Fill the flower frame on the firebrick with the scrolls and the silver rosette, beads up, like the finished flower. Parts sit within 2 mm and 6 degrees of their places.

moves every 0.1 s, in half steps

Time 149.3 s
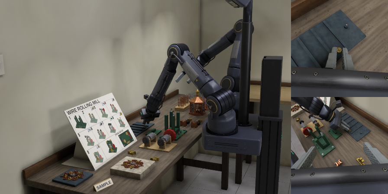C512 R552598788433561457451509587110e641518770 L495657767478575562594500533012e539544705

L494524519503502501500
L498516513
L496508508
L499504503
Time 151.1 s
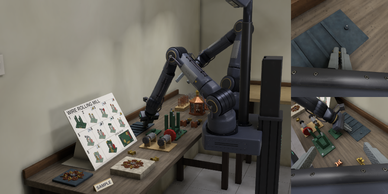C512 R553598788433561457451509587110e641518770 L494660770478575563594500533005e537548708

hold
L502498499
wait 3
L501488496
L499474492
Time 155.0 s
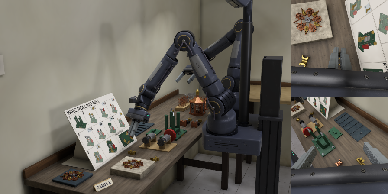C512 R552598787434561457451509587110e641518770 L475638656463584460426500568005e542526669

L514512423492462507500
L514514419489462506500e476518527
L517514420489462506500
L519514419489462506500
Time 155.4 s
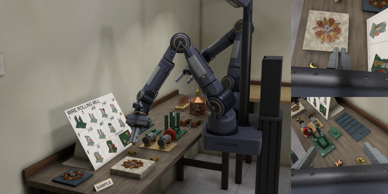C512 R552598787433561457451509587110e641518770 L478641638474578444409500542005e538529673

L519516415491462505500
L520518412491462503500
L520520417492464503500
L520524423492466501500
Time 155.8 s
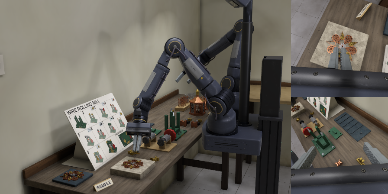C512 R552598787433561457451509587110e641518770 L482645623486575435402500520005e530535673

L518526435494472500500
L515528450496478501500
L509526471500488500500
L506522485500496500500
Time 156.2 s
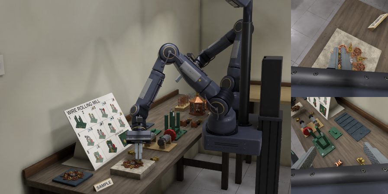C512 R552598787434561457451509587110e641518770 L485651612498573431400500504005e523542672

hold
hold
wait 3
L501500502
hold
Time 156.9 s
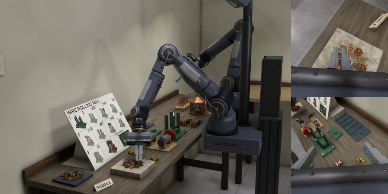C512 R552598787434561457451509587110e641518770 L485652611497572431400500504005e522543672

hold
hold
L502500499501500502500
L502504499501500504500
L503508501
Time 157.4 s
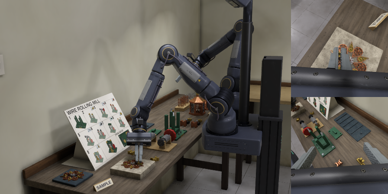C512 R552598787434561457451509587110e641518770 L485653612496573431400498504005e522543672

L502508499501500502500
L502508499
L502508499
L502506499
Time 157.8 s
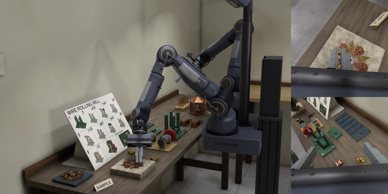C512 R552598787433561457451509587110e641518770 L485655612496573431400498504005e521545673

L502498499
hold
hold
L502500499
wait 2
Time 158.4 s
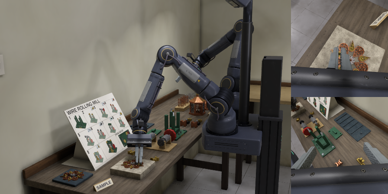C512 R552598787434561457451509587110e641518770 L485655612496573432400498504005e521545673

L500498500500500500510
L500498500500500500507
hold
L502500499
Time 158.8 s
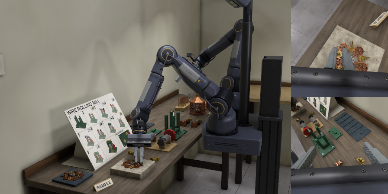C512 R552598787434561457451509587110e641518770 L485655612496573432400498504012e521545673

hold
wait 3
L503488501
L503478503
L503464509
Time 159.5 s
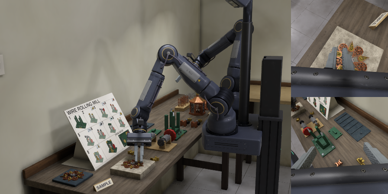C512 R552598787434561457451509587110e641518770 L485653612496573432400498504012e522543673

L503456516
L502454518
L503458514
L503474508
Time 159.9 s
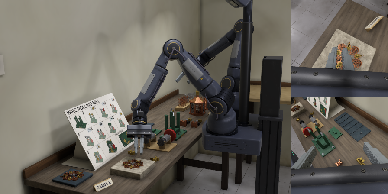C512 R552598787434561457451509587110e641518770 L485644615496573432400498504012e529536671

hold
hold
hold
L502476506500500500540
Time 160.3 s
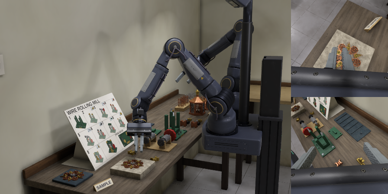C512 R552598787434561457451509587110e641518771 L485643616496573432400498504012e529536670

L503452514501500502540
L503432522501500502540
L504424524500500500540
L502426525500500500540
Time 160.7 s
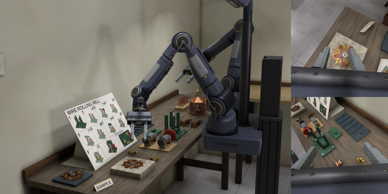C512 R553598787434561457451509587110e641518770 L485629620495573432400497504052e538528667

L503434520500500500540
L503450514500500500540
L503464509500500500537
L502482506
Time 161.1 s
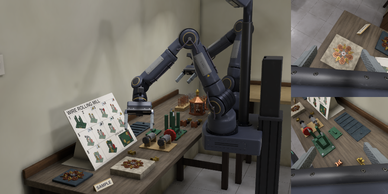C512 R552598787434561457451509587110e641518771 L486619624495573432400497504109e546524663

hold
hold
hold
hold
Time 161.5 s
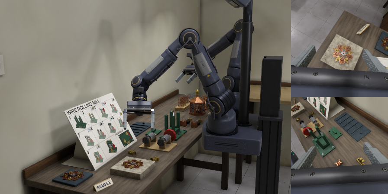C512 R552598787434561457451509587110e641518771 L486619624495573432400498504110e546523663

hold
hold
hold
hold
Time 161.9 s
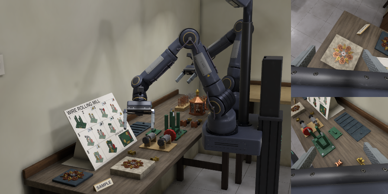C512 R552598787434561457451509587110e641518771 L486619624495573432400497504110e546523663

done
